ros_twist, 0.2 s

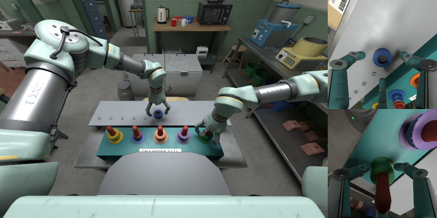R 351 -213 128, 0 0 -100, 99 17 0, 61, tips 0 -39 146, 33 19 147, -33 19 146. L 507 36 125, 0 0 -100, -35 -94 0, 88, tips 0 52 147, 45 -26 147, -45 -26 147. Base. Head 0 50. Camera 103 -1 620, 64 0 -77, 0 -100 0

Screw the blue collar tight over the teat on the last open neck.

right_twist: {linear: {x: 0.001, y: 0.000, z: -0.002}, angular: {x: 0.01, y: 0.00, z: -0.21}}
right_gripper: {position: 0.050}
right_thumb: {thumb_x: 0.000, thumb_y: 0.026, thumb_z: 0.000}
right_index: {index_x: -0.026, index_y: -0.015, index_z: 0.000}
right_middle: {middle_x: 0.021, middle_y: -0.014, middle_z: 0.000}
left_twist: {linear: {x: 0.001, y: 0.000, z: -0.086}, angular: {x: 0.00, y: 0.00, z: 0.00}}
left_gripper: {position: 0.067}
left_thumb: {thumb_x: 0.000, thumb_y: -0.058, thumb_z: 0.000}
left_index: {index_x: -0.049, index_y: 0.029, index_z: 0.000}
left_middle: {middle_x: 0.058, middle_y: 0.031, middle_z: 0.000}
cmd_vel: {linear: {x: 0.000, y: 0.000}, angular: {z: 0.00}}
head: {pan: 0.00, tilt: 0.00}
